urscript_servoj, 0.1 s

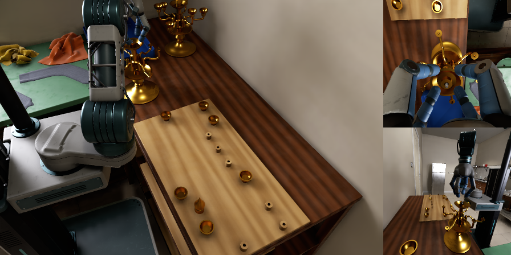R joints 28 -99 37 49 6 93 -74, 364 366 298, -1 0 -100, -76 65 1, 46, tips 0 -32 157, 32 0 157, 0 32 158, -33 0 157. Torso joints 589. Base. Camera 223 -656 853, 24 65 -72, 94 -35 -1
servoj([0.4921, -1.7355, 0.6512, 0.8604, 0.1086, 1.6290, -1.2940])
rq_move(182)
set_thumb([0.000, -0.032, 0.157])
set_index([0.032, 0.000, 0.157])
set_middle([0.000, 0.032, 0.158])
set_ring([-0.033, 0.000, 0.157])
set_torso([0.589])
set_base([0.000, 0.000, 0.0000])

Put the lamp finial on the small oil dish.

servoj([0.7860, -1.9692, 0.6475, 0.8986, 0.1968, 1.5997, -1.3195])
set_index([0.033, 0.000, 0.157])
set_ring([-0.032, 0.000, 0.157])
